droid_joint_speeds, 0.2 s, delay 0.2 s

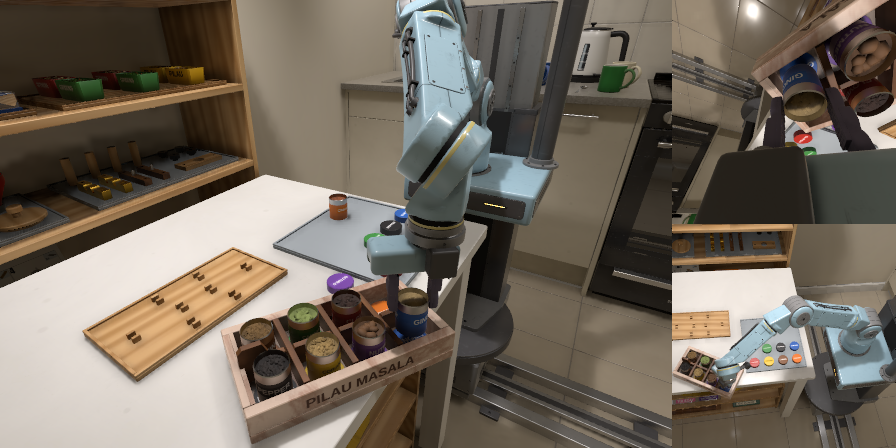R joints -3 58 24 67 -43 71 -30, 691 165 84, 1 0 -100, 64 -77 0, 40. Torso joints 459. Base. Camera 1078 299 400, -72 -52 -46, -56 82 -3

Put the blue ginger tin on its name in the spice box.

[0.01, 0.06, 0.01, -0.02, -0.02, -0.02, 0.01, 0.30, -0.001, 0.000, 0.000, 0.00]
